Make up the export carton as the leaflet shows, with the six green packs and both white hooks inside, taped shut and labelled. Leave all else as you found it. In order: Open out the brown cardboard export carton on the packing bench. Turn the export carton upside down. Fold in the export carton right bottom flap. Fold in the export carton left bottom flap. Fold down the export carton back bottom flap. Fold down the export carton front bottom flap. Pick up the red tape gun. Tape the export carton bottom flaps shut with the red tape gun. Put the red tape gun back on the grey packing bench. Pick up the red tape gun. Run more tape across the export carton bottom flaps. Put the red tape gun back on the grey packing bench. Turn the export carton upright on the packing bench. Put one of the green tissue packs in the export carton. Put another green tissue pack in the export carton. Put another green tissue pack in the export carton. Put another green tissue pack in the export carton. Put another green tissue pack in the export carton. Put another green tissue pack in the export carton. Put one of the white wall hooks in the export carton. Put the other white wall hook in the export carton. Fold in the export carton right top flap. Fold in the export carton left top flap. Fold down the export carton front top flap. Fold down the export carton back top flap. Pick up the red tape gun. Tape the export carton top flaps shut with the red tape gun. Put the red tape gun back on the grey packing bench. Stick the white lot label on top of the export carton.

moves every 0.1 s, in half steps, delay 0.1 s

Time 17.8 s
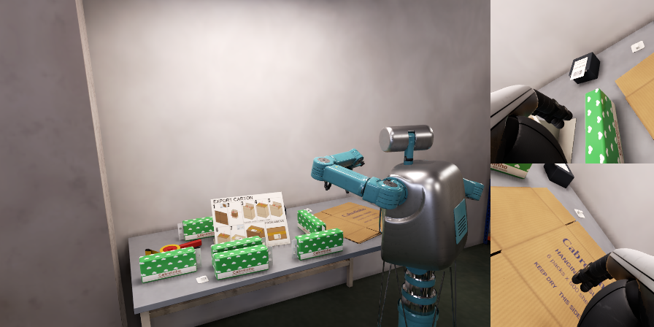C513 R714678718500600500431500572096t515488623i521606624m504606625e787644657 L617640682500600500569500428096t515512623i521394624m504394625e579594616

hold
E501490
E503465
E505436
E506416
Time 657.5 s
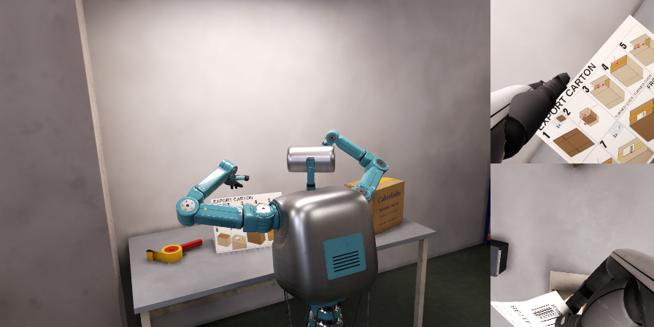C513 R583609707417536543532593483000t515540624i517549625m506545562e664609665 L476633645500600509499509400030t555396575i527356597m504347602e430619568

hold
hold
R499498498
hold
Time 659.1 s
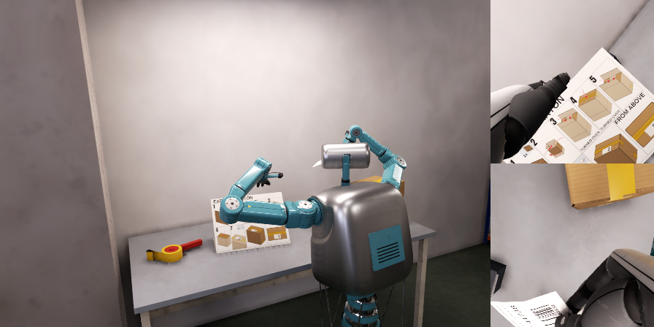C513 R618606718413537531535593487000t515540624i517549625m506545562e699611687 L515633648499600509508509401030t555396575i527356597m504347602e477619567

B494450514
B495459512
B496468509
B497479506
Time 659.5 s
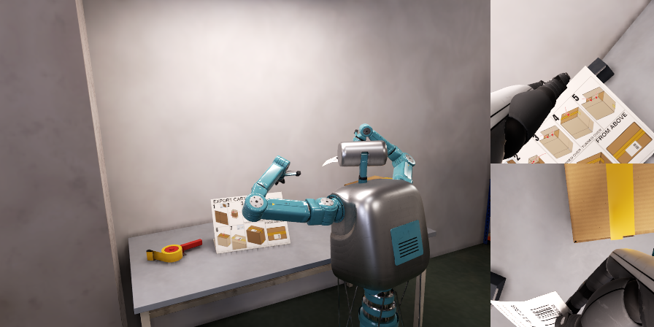C513 R634606725411537527536593489000t515540624i517549625m506545562e716611698 L534633651498600509512509401030t555396575i527356597m504347602e499619569

B499490503
B499494502
B497488503
B493477506
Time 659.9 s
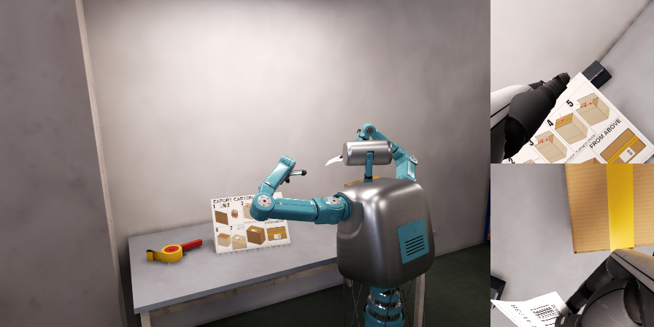C513 R638606727411537526536593490000t515540624i517549625m506545562e721611701 L539634652499600509514509401030t555396575i527356597m504347602e506619569

B490465510
B488456513
B486448515
B484443516
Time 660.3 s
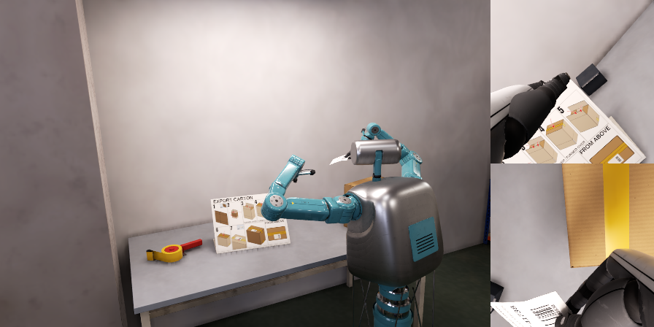C513 R648606730410537524536593491000t515540624i517549625m506545562e732611706 L551633652498600509516509402030t555396575i527356597m504347602e520619569

Rt507527487 B484439517
B484438518
B484439518
B484442517
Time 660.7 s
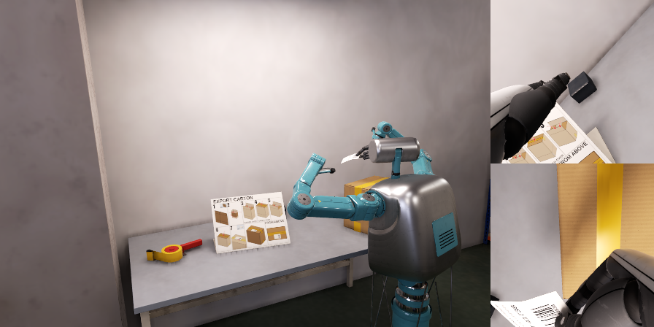C513 R667606737409537519537593492000t515540624i517549625m506545562e752611717 L575633654498600509521509403030t555396575i527356597m504347602e548619569

B485447515
B487454513
B490462511
B493472509
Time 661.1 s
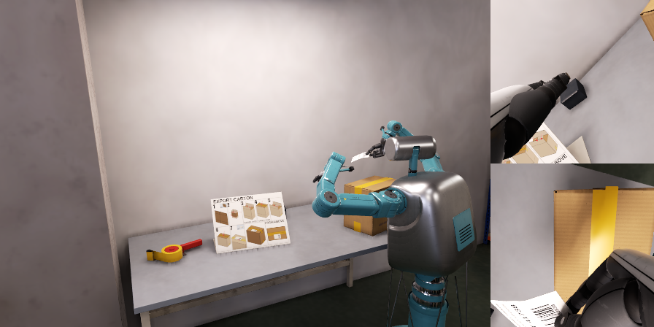C513 R685606744408537515537593494000t516540624i517549625m506545562e770611728 L596633657497600509526509404030t555396575i527356597m504347602e574619570

B495483505
B497493502
B497494502
B494486505
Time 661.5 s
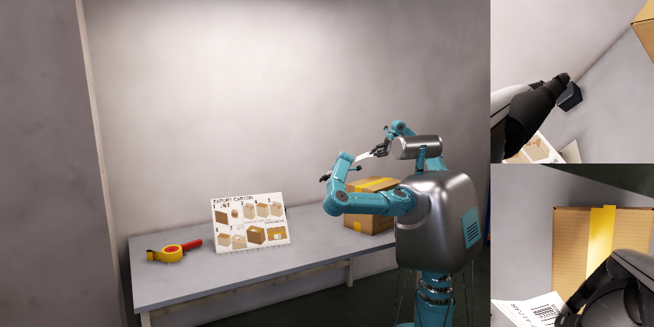C513 R691606746408537513537593495000t516540624i517549625m506545562e776611732 L604633658497600509528509404030t555396575i527356597m504347602e583619571

B488474508
B483464511
B480456514
B477449516
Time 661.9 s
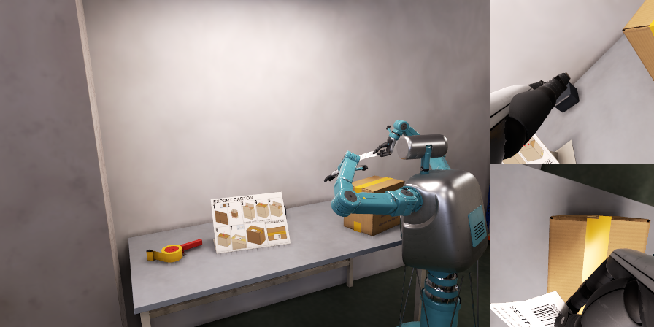C513 R698606748408537511537593496000t516540624i517549625m506545562e784611736 L613633657497600509530509405030t555396575i527356597m504347602e595619570

B475444518
B474442518
B474442518
B475444518
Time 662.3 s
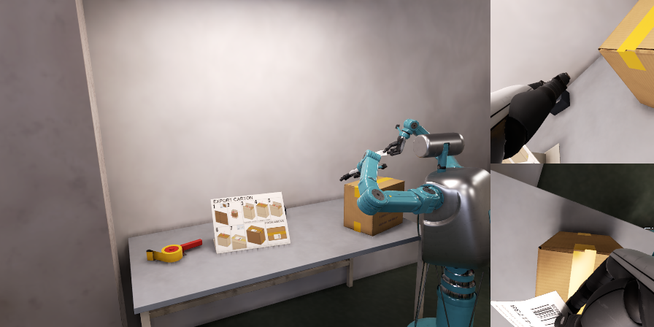C513 R717606753407537506537593498000t516540624i517549625m506545562e803611745 L637633658497600509535509407030t555396575i527356597m504347602e623619569

B477447517
B479452515
B482460513
B485469511
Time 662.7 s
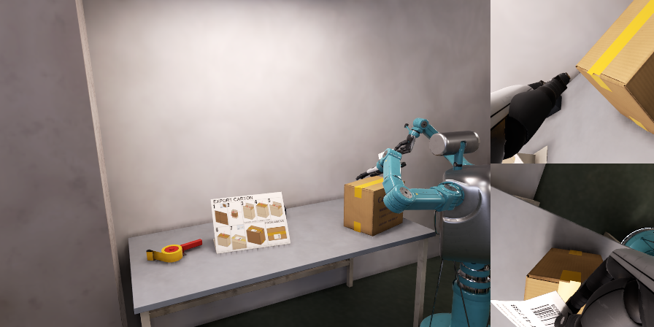C513 R735606759407537501537593500000t516540624i517549625m506545562e821611756 L660633660496600508540509409030t555396575i527356597m504347602e650619571

B490478507
B495489504
hold
hold
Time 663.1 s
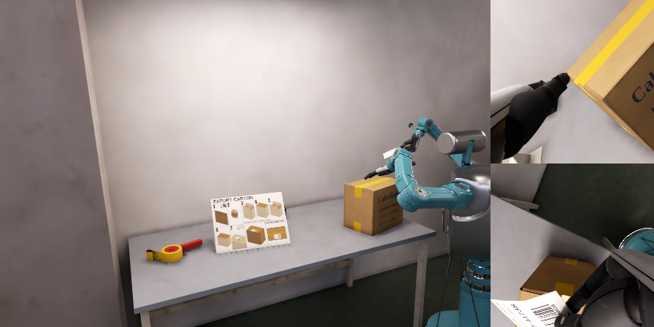C513 R742606762407537499537593500000t516540624i517549625m506545562e829611761 L670633661496600508542509410030t555396575i527356597m504347602e662619571

hold
hold
hold
hold
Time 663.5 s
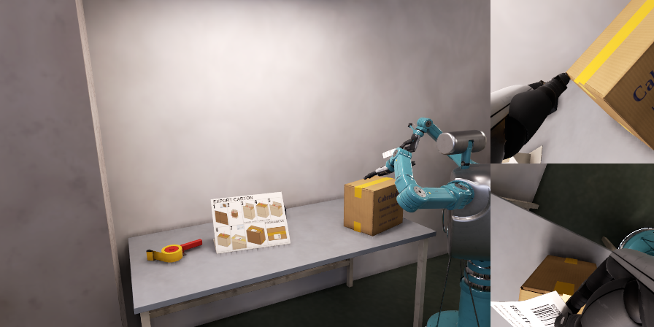C513 R742606761407537499537593501000t516540624i517549625m506545562e828611761 L669633660496600508542509410030t555396575i527356597m504347602e662619571

hold
hold
E502500
E518499
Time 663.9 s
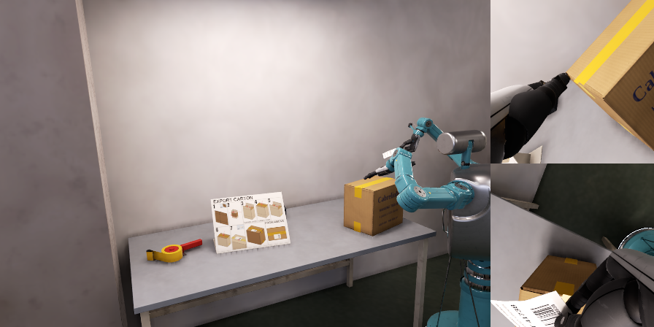C513 R742606761407537499537593501000t516540624i517549625m506545562e828611761 L669633660496600508542509410030t555396575i527356597m504347602e662619571

E548498
E579496
E599495
E599495
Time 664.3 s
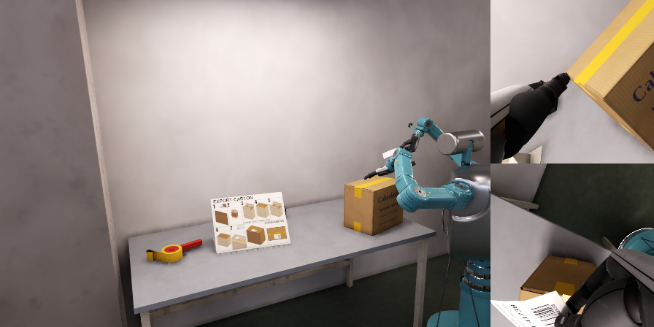C513 R742606761407537499537593501000t516540624i517549625m506545562e829611761 L669633660496600508542509410030t555396575i527356597m504347602e662619571

E580496
Rt506526487i505476487
Rt507526486i505477488
Rt507525486i505478488
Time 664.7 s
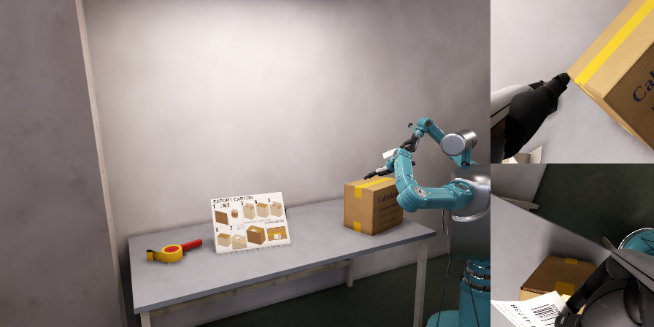C513 R742606761407537499537593501000t515540624i517549625m506545562e829611761 L669633660496600508542509410030t555396575i527356597m504347602e662619571

Ri505479488
Rt507524486
Rt506523487i505480489
Rt506522487i505481489
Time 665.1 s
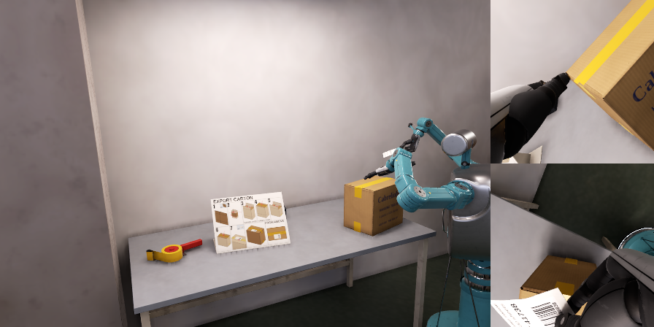C513 R742606761407537499537593501000t516540623i517549624m506545562e829611761 L669633660496600508542509410030t555396575i527356597m504347602e662619571

Rt506523488i505480489
R500502500496506499500t506524489
R499504499491512498500i505479490 L500498503500502500500
R499504499486518498500t506525489 L499498504499504501500
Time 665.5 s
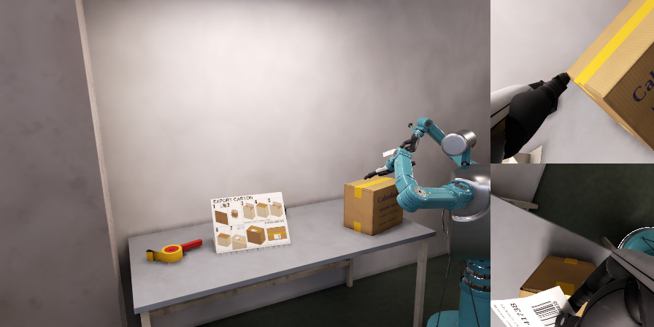C513 R742606761407538500538593499000t516540622i517549624m506545562e828611761 L669633660496600508542509410030t555396575i527356597m504347602e662619571

R497506500483524498500i505478489 L500498506499506501500
R497508500479528497500i505477488 L500498506499506501500
R497508497477530495500t506525489 L500498506499506501500
R497508497477530495500i505476488 L500498506499506501500
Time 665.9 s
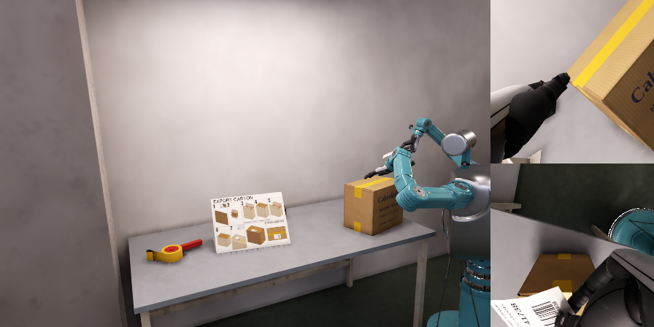C513 R741608761409540511538591481000t516540623i517549625m506545562e827611761 L669633661495600508539509408030t555396575i527356597m504347602e662619572

R496508499479530497500t506526488 L500496506499506501500
R497508500479530497500 L500496506499506501500
R497506500479530497500 L500498506500506503500
R496506499479530497500 L500498506500506503500
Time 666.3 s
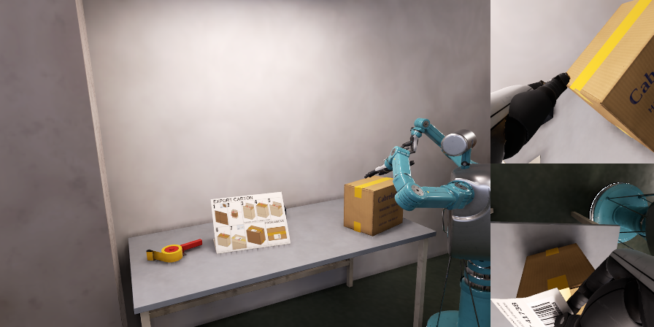C513 R741610762414546524534584458000t516540623i517549625m506545562e825610761 L669632662494600507534508406030t555396575i527356597m504347602e661619574

R496508499477530495500e497490497 L500498506499504501500
R494508500477528495500e497490497 L499498504499504501500
R497506500480530495500e490492499 L499498504499506501500
R497506497480530495500 L500496506499506501500
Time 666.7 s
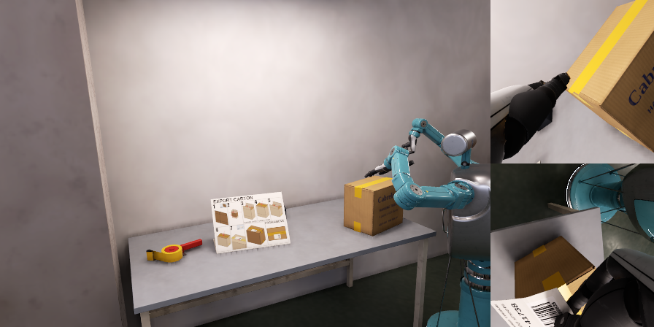C513 R740612762422553534525575438000t516540623i517549625m506545562e824608761 L669632664493600506531508405030t555396575i527356597m504347602e661618575

R497508494479530494500 L500496506499506501500
R498508493480530492500 L500498506499506501500
R498506490480530492500t506527488i505475487 L500500506500506500500
R498504490480530492500 L500498506500506500500
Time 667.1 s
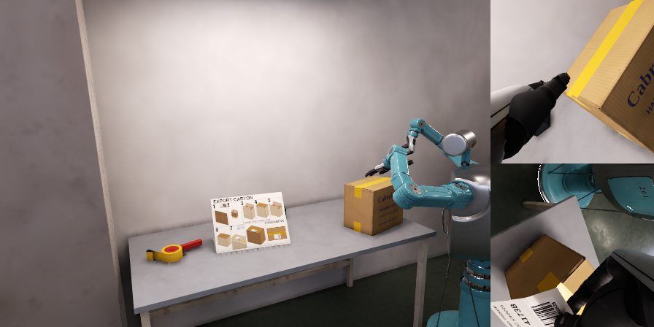C513 R740614761434563541512563423000t516540623i517549625m506545562e821608761 L669631665492600506526507404030t555396575i527356597m504347602e660618577

R498506490480530492500 L500498506500506500500
R498506490480530492500 L499498504499506501500
R497506492480530492500 L499498504500506503500
R497506492481530491500 L500498506501506501500
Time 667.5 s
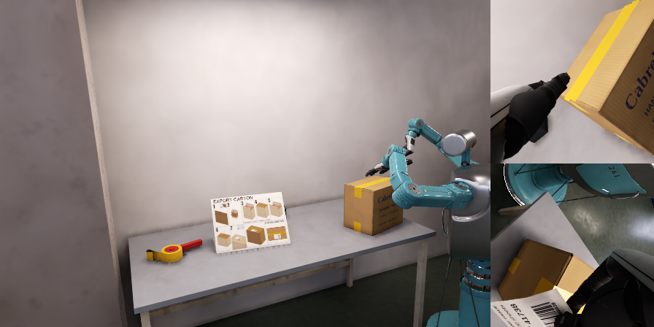C513 R740615759448573545497551414000t516541624i517550625m506545562e819607760 L669631666492600506522507403030t555396575i527356597m504347602e660618578

R498506490481530491500 L500498506500506500500
R498506490480530492500e500492497 L500498506499506501500
R498508493480530492500 L500498506499506501500
R498506493480532492500 L500498506500506500500
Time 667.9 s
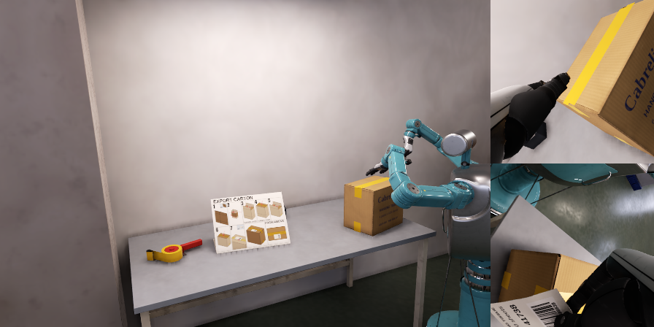C513 R740617757463582543480538410000t516541624i517550625m506545562e817605760 L669630667491599506517507402030t555396575i527356597m504347602e659618579

R497506492481532491500 L499498504500506500500
R497504489481530491500 L499498504500506500500
R497502486481530491500 L502498504500506500500
R494502486483530489500 L500500506500504500500
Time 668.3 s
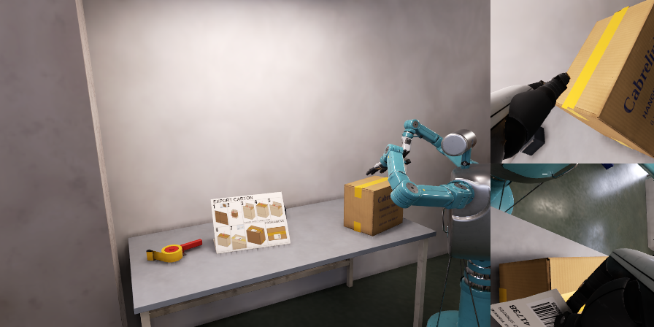C513 R740618755479590538461528412000t516541624i517550625m506545562e816604760 L669630668491599506513507401030t555396575i527356597m504347602e659618580

R492502485484530488500 L499500504501504501500
R494502486484530488500 L499500504501506501500
R495500485483530489500 L499498504500506500500
R494500486483532489500e497488494 L499498504500506500500
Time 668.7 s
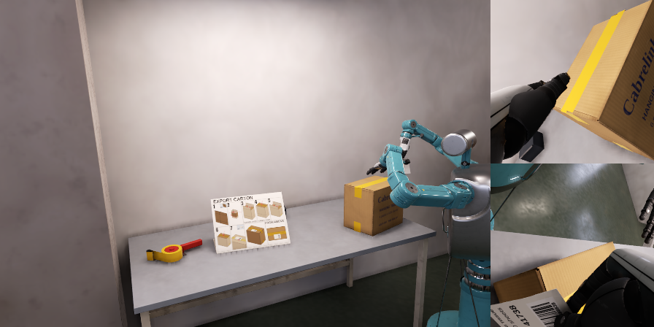C513 R740619751495596529443521420000t516541624i517550625m506545562e813603759 L669630669491599507509508401030t555396575i527356597m504347602e659618580

R494502486483532489500 L499500504500506500500
R495502485483530489500 L502500504500506500500
R495502487481530488500 L500498506500506500500
R495502487482530487500 L500498506500506500500
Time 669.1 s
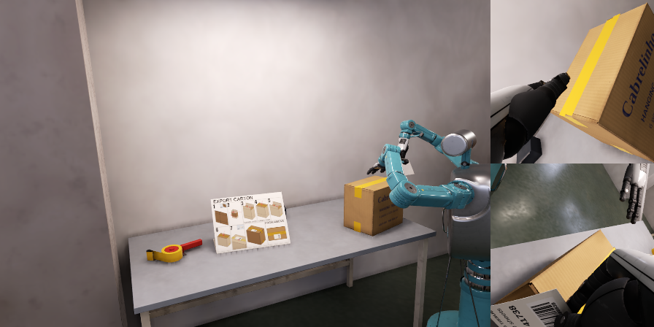C513 R739619748508598516428517433000t516541624i517550625m506545562e812601759 L669630670492599507504507400030t555396575i527356597m504347602e658618581

R494502486484530488500 L499500504501506499500
R494500486484530488500 L499500504501506499500
R495500487485528489500 L499500504500504500500
R497500494491516495500 L500500503500502500500
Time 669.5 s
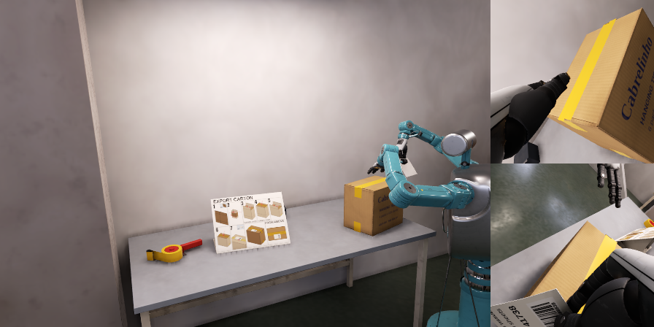C513 R738620744520598500416517449000t516541624i517550625m506545562e810601758 L668629671492599508500508400030t555396575i527356597m504347602e658618582

hold
hold
R495500493494512495500 L499500501500502500500
R491498489487526488500 L499502501500506500500
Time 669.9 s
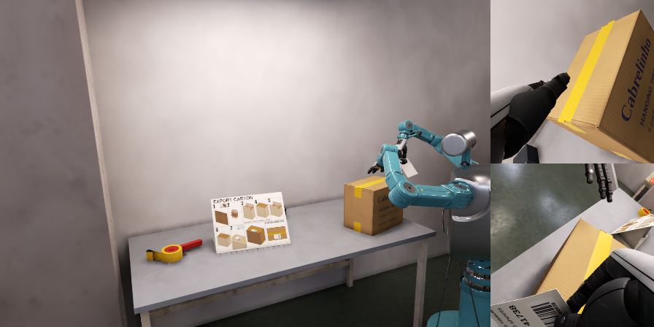C513 R738619743522597494413517454000t516541624i517550625m506545562e810601758 L668629672493599508499508400030t555396575i527356597m504347602e658618582

R487498488484530485500e490486493 L499502504501506499500
R487498488485530484500e490488493 L499500504501506499500
R487498488487532485500e488490495 L499500504
R488498486485532486500 L499500504501506499500
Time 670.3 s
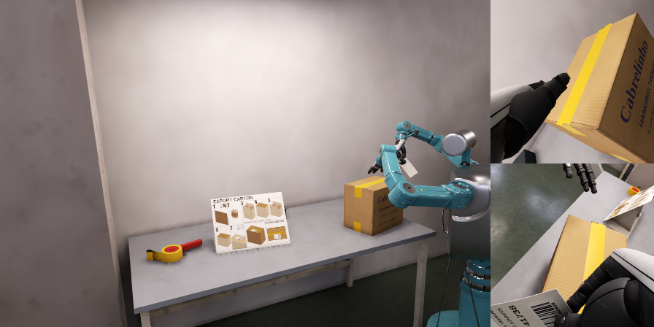C513 R736619740530593479407523471000t516541624i517550625m506545562e808599757 L668630672493599509495509401030t555396575i527356597m504347602e658619583

R488498486485530486500 L499500504503506500500
R487498488484530485500 L499500501503506500500
R487498488485530484500 L499502501500506500500
R490498488487530485500 L499502504500504500500
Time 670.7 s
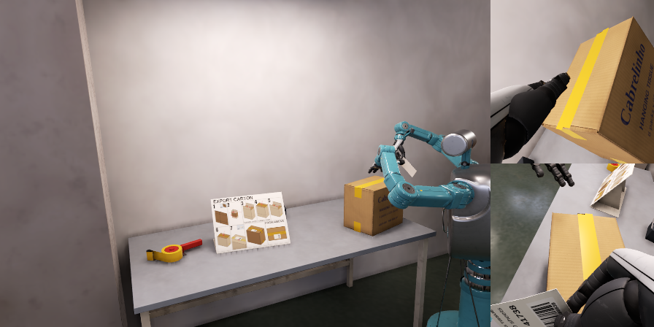C513 R733618737533586462406531490000t516541624i517550625m506545562e806598757 L668630673494599511490510401030t555396575i527356597m504347602e658620583

R490498488485530486500 L499502504501504499500
R490498488485532486500 L499500504501506499500
R487498488485532484500 L497500503501506499500
R485498489485530484500e495488493 L497500503501506499500
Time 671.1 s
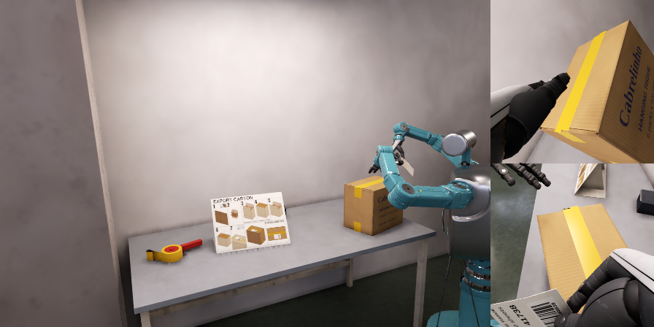C513 R731617733531578445410542508000t516541624i517550625m506545562e805597756 L668630674495599511487511401030t555396575i527356597m504347602e657620583

R486500492488530483500 L497502503501506499500
R486500492488530483500 L500502503501506499500
R484500494487530482500 L499504504501504499500
R483500495487530482500 L497504503501504499500
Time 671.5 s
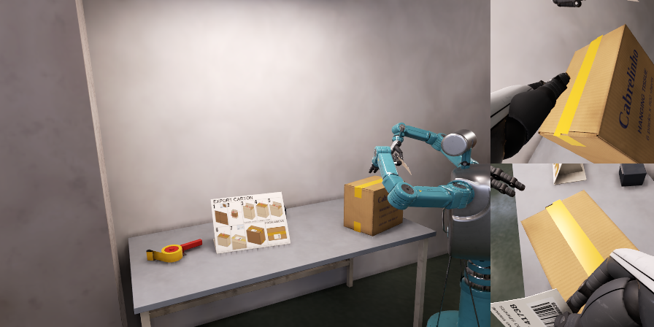C513 R728617730527568431419555522000t516541624i517550625m506545562e803595755 L667630674497599512482512402030t555396575i527356597m504347602e657621584

R484500494489530482500 L497502503501504499500
R484500494489530482500 L497502503503506500500
R484498494488530483500 L497502503503506500500
R484498494487530482500 L496504502501504499500
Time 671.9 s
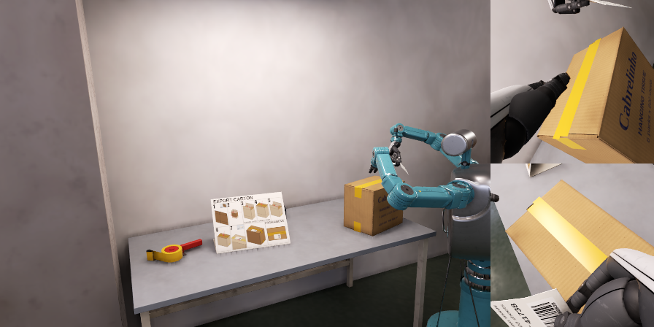C513 R724616729519558421434567534000t516541624i517550625m506545562e801594754 L667631675498599514479513403030t555396575i527356597m504347602e657622584

R484500494488530481500e491490492 L497502503503504497500
R484500494489530482500 L499502501503506497500
R484500494488530483500e494504500 L499502501501506499500
R484500494487530482500e490508502 L497504503501504499500
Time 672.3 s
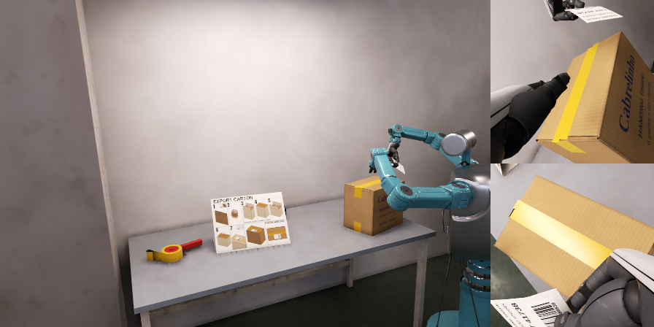C513 R720616727507549413453578540000t516541624i517550625m506545562e799593753 L666631676500599516476515404030t555396575i527356597m504347602e657623584

R486502495488530481500e489504500 L497504503501504499500
R486502495491530481500e490508502 L496504502501506499500
R486504495491530481500 L497502500503506497500
R487506499489530479500 L497504503503504497500
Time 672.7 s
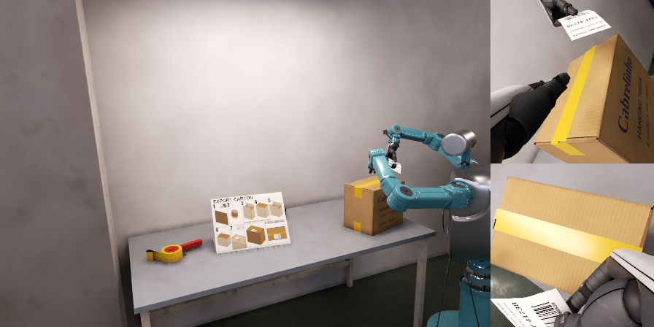C513 R716616726493541409474587541000t516541624i517550625m506545562e797594753 L666632676502599517472517405030t555396575i527356597m504347602e657623584

R486506501489530479500 L496504502503504497500e501498496
R487504499491530481500e490508502 L497506500
R486504498491530481500 L496506502503504500500
R487506499489528479500 L496506502504506498500
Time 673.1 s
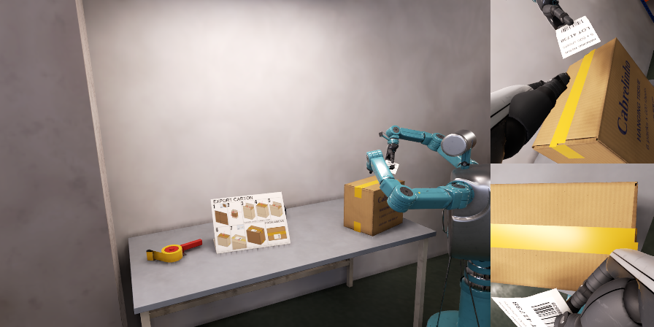C513 R713617725478536409497592538000t516541624i517550625m506545562e795595753 L665633677504598518470519407030t555396575i527356597m504347602e657624584

R487506499489528479500e489508500 L496504502503504497500
R486504498491530481500e486506501 L496504502503504497500
R487504499491530481500e489500498 L497506503503504497500
R487504499491530481500e490504499 L496504502503504497500
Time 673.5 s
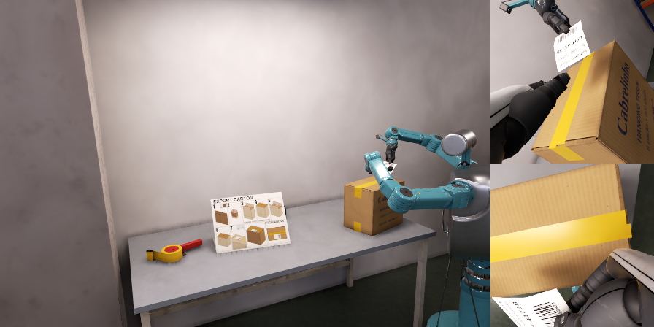C513 R709618725464534413519594529000t516541624i517550625m506545562e792596753 L664634677506598521467521408030t555396575i527356597m504347602e657625583

R486504498491528481500t505526488i505474486e486510501 L497504500501504499500
R487506499491526481500 L497506500501504499500
R491504498494520486500 L497504500501504499500
R494502497497512492500
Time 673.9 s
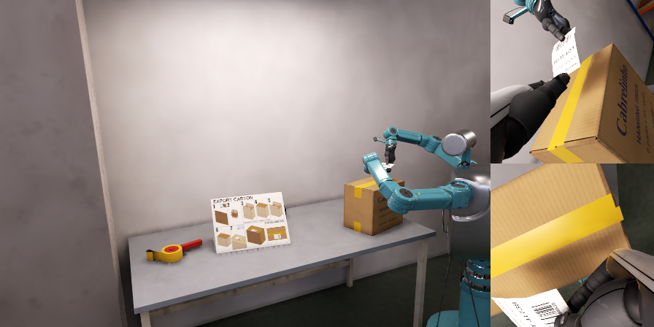C513 R706619725451535420537591517000t516540624i517549625m506545562e790597752 L664635678508597522464523410030t555396575i527356597m504347602e657626583

R497500500498506496500
hold
R500500500
hold
